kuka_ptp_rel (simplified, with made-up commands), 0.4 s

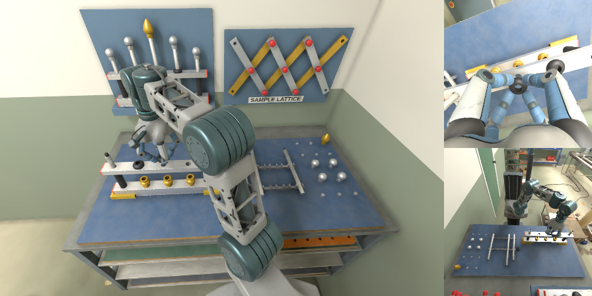R joints -30 -9 15 81 1 85 11, 507 328 210, 0 0 -100, 89 45 0, 30, tips 0 -24 157, 24 0 157, 0 25 157, -24 0 157. Torso joints 586. Base. Head -4 43. Camera 22 158 684, 73 -5 -68, -6 -100 0

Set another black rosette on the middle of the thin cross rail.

PTP_REL {A1 -0.11, A2 -0.29, A3 -0.61, A4 2.87, A5 -0.34, A6 -2.26, A7 0.74}
GRIP(15.0)
